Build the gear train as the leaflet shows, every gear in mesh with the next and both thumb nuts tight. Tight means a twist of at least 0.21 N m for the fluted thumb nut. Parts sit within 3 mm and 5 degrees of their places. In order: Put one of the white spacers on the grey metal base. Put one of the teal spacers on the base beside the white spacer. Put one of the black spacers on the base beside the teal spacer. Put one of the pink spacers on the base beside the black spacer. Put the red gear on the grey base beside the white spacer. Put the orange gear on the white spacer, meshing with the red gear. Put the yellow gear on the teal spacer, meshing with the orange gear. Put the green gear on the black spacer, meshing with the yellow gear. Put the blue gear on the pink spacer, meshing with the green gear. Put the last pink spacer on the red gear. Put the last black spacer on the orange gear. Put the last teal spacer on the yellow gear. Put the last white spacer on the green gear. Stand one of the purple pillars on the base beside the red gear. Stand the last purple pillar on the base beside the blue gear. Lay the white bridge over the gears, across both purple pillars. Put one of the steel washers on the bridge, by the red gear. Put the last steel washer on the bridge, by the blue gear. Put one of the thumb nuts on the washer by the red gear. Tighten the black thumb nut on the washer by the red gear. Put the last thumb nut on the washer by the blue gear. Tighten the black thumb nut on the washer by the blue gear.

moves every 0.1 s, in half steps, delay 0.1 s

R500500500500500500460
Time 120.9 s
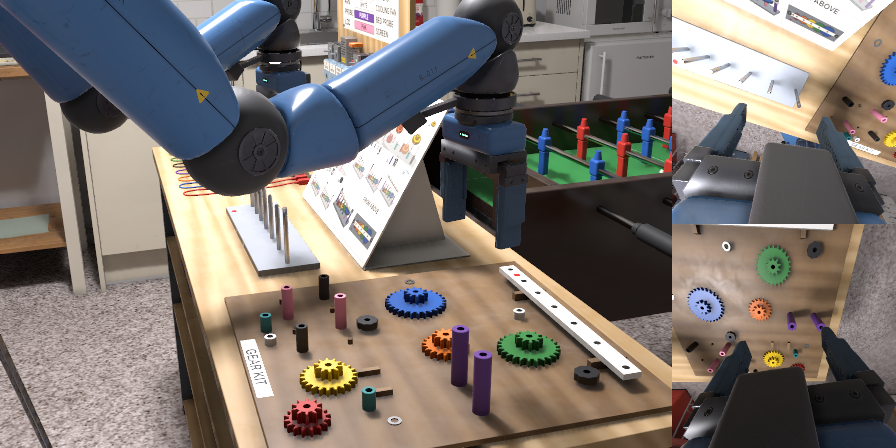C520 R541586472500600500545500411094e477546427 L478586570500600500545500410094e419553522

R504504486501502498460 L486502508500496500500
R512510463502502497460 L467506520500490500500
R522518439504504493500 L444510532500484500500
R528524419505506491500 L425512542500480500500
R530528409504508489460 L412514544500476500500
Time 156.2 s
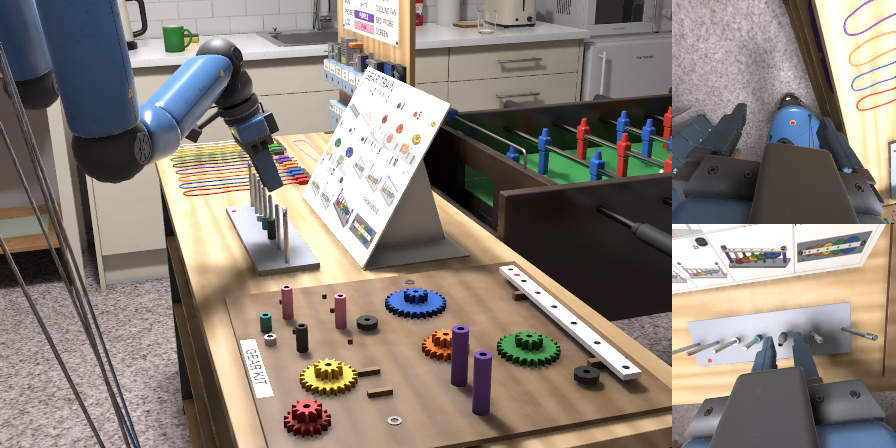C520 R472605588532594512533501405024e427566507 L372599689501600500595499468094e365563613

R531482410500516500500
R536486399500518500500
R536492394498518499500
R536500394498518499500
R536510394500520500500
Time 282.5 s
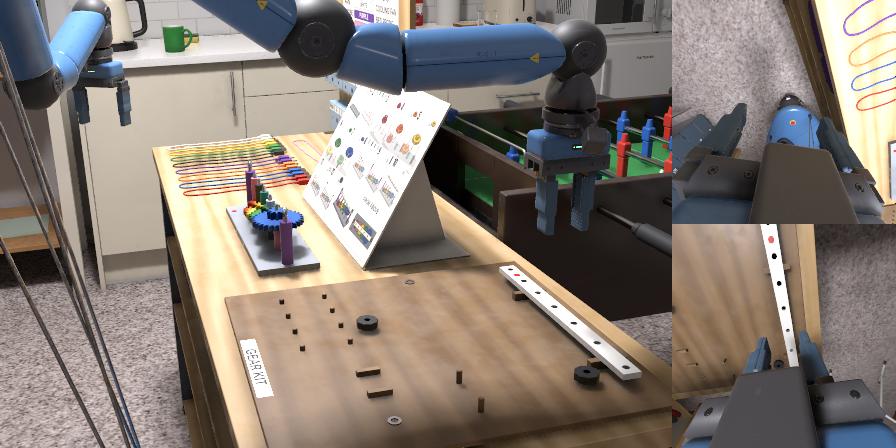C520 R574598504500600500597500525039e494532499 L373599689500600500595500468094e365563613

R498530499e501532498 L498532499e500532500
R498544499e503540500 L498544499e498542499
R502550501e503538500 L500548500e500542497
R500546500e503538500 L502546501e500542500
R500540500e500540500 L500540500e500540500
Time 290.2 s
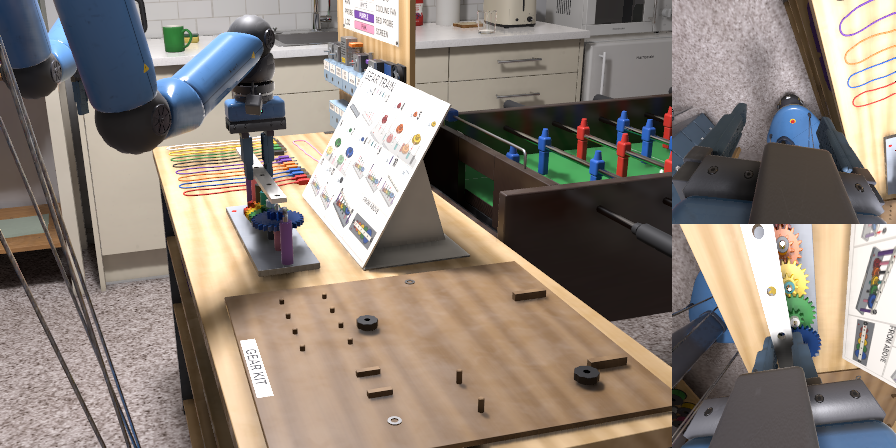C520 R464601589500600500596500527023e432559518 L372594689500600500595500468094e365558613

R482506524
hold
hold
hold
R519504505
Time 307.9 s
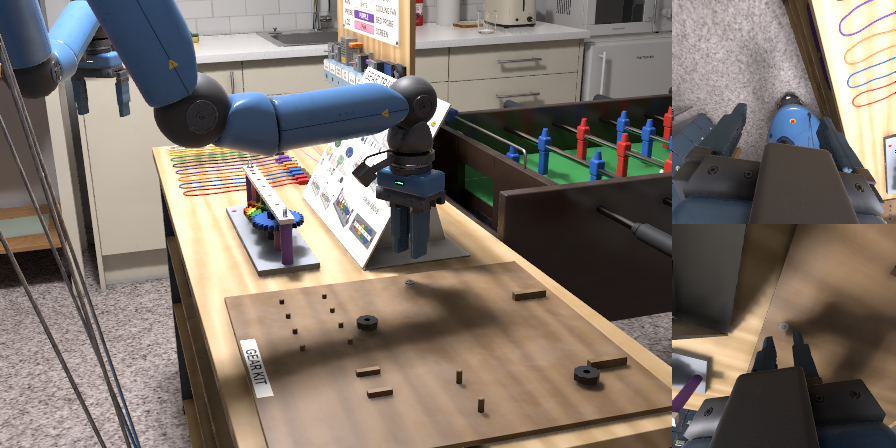C520 R527620541500600500572500431024e454556509 L373594689501600500595500468094e365558613

hold
R500518500
R502536501
R502544501
R500542500
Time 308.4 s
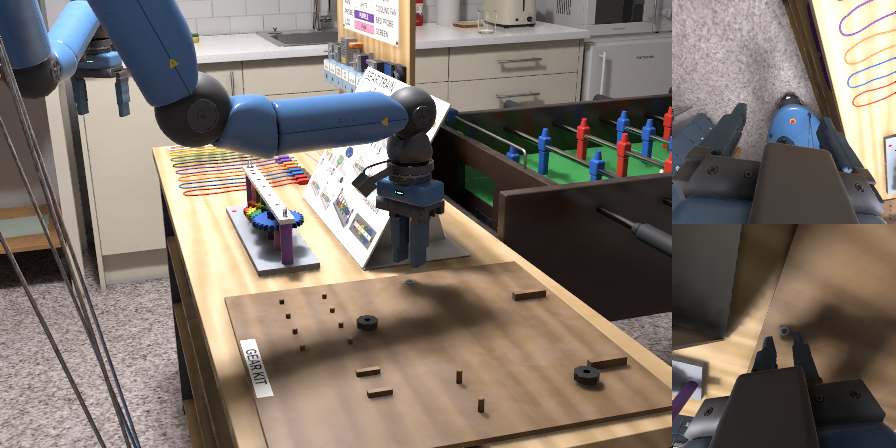C520 R527625541500600500572500431024e454555509 L372594689501600500595500468094e365558613

R500534500
R500522500
R500512500
R500506500
hold
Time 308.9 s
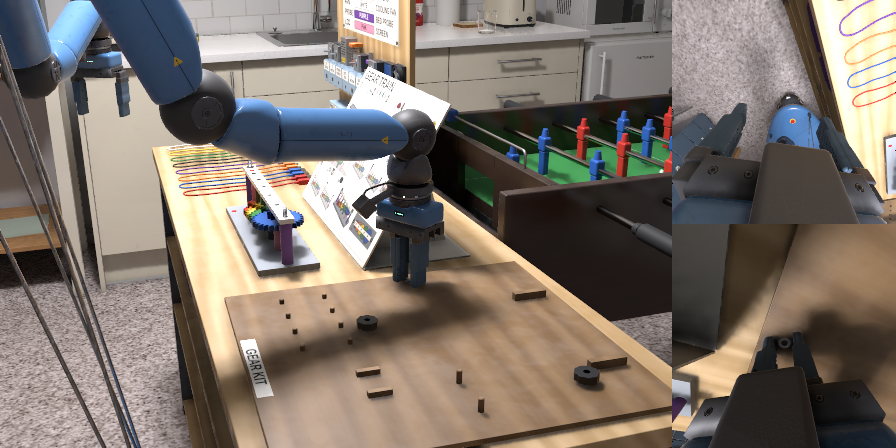C520 R527632541500600500572500431024e455555510 L372594689501600500595500468094e365558613

hold
R500502500500500500491
hold
hold
hold
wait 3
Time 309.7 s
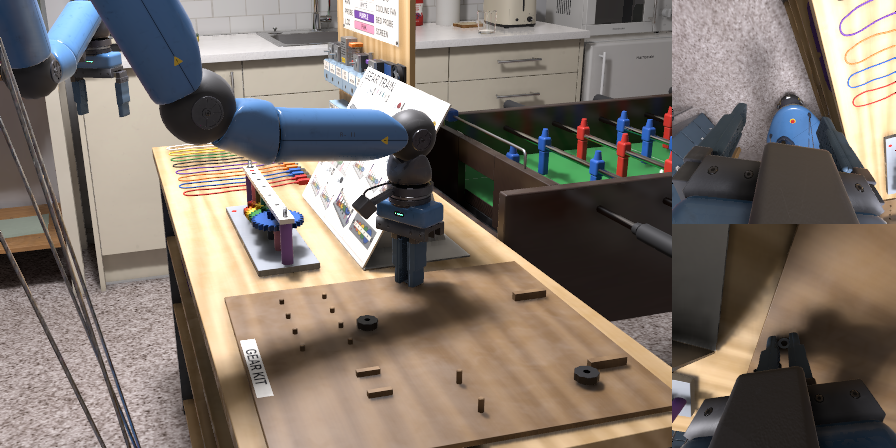C520 R527632541500600500572500431015e455555510 L372594689501600500595499468094e365558613

hold
hold
hold
hold
hold
R500502500500500500495
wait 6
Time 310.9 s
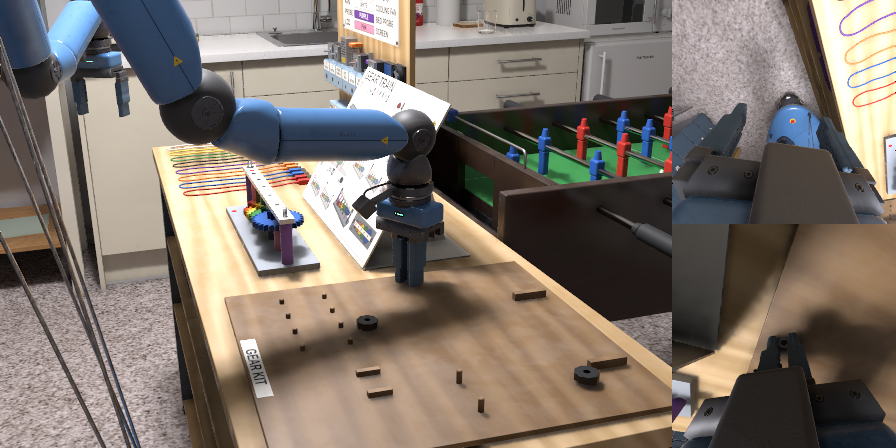C520 R527632541500600500572500431014e455555510 L372594689501600500595499468094e365558613

hold
R499480502
R496460502
R486452505
R475456509
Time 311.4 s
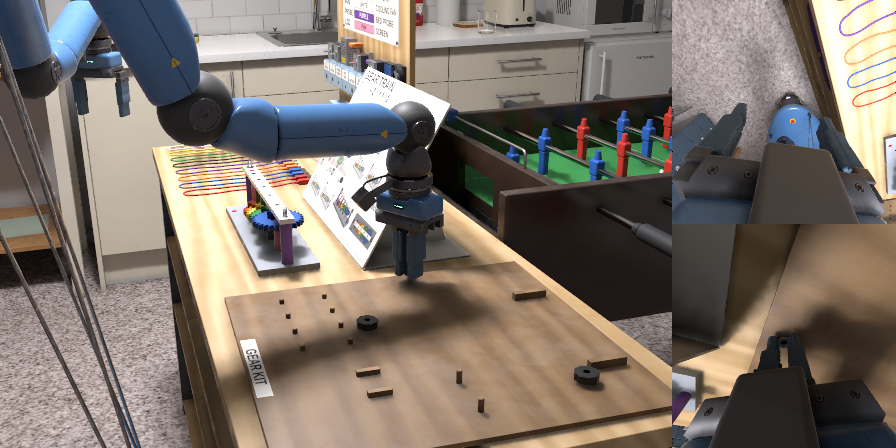C520 R526627542500600500573500431014e453556509 L373594689500600500595500468094e365558613

R458460515
R440460522
R428458528
R420456532
R416458533
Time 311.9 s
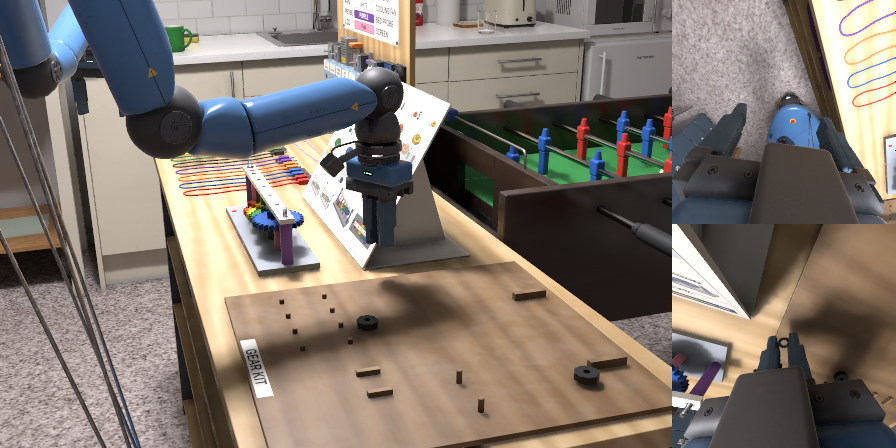C520 R514616546501600500572499431014e443559507 L372594689500600500595500468094e365558613

R416458533
R417456532
R417460532
R422470528
R432482526
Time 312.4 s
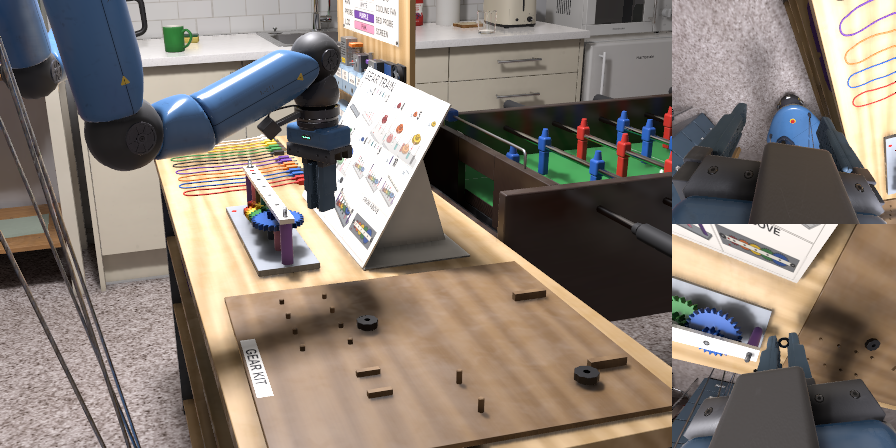C520 R489603556501600500572499431014e430562503 L372594689500600500595500468094e365558613

R446494521
R461504515
R480506510
R495502504
hold
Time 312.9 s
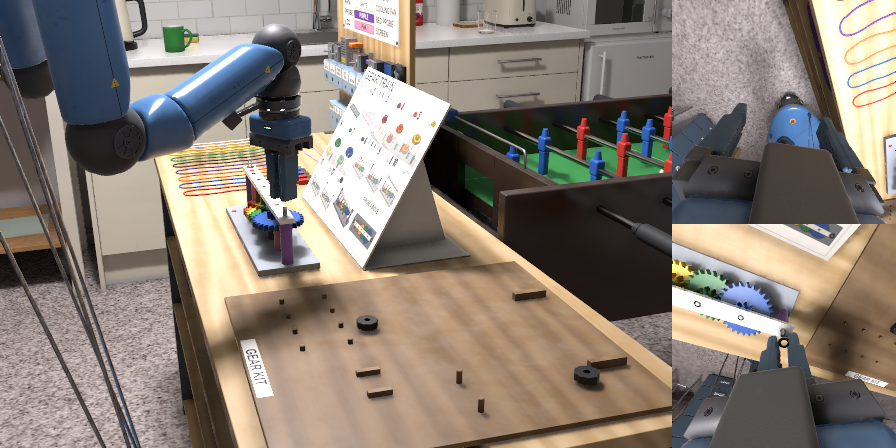C520 R478603560500600500573500431014e427562501 L372594689501600500595499468094e365558613

R500500500500502500500
hold
hold
R500510500
R500522500
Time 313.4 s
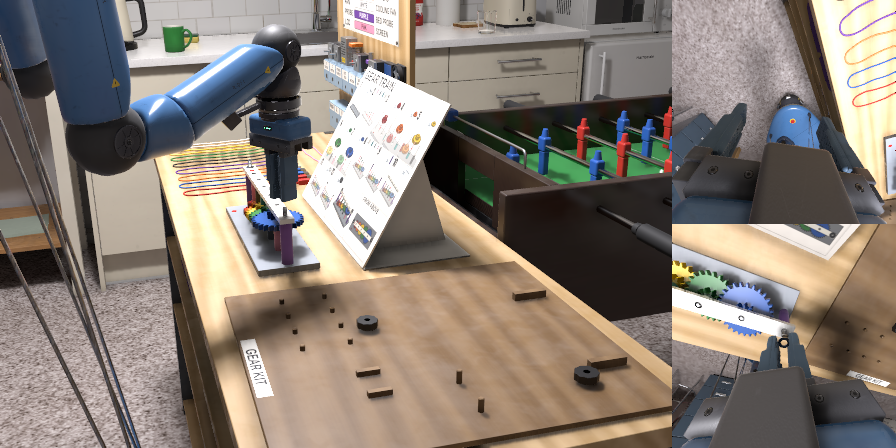C520 R478603560500600500572500430014e427562501 L372594689501600500595499468094e365558613

R498526499
R500524500
R501520498
R501518498
R498512499
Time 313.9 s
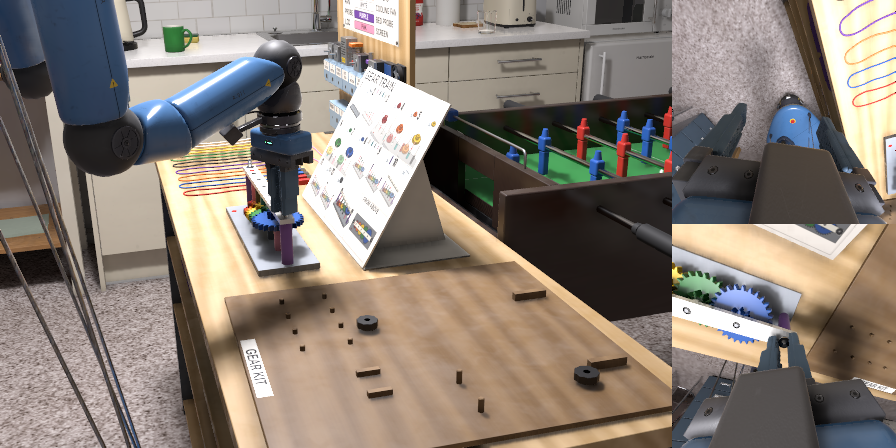C520 R478609560500600500572500431014e426562500 L372594689501600500595500468094e365558613

hold
hold
hold
R500500500500500500514
R500500500500500500510
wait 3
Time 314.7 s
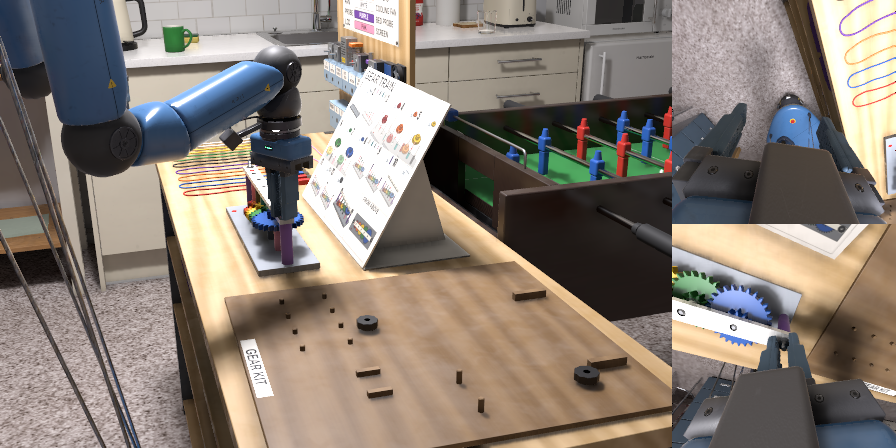C520 R478610560500600500572500430023e426562500 L372594689501600500595500468094e365558613

hold
R501488498
R502466497
R506458489
R510464480
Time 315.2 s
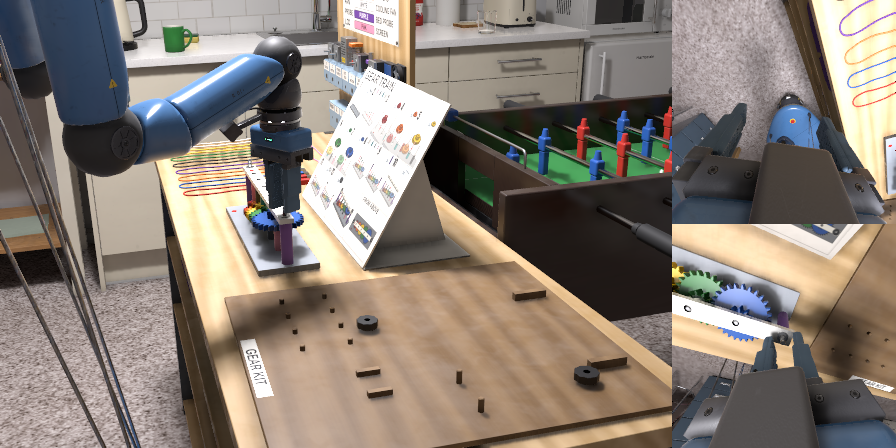C520 R478605559500600500572500430024e427562500 L372594689501600500595500468094e365558613

R519478462500500500517
R530494442
R540510425
R546522414
R548530408
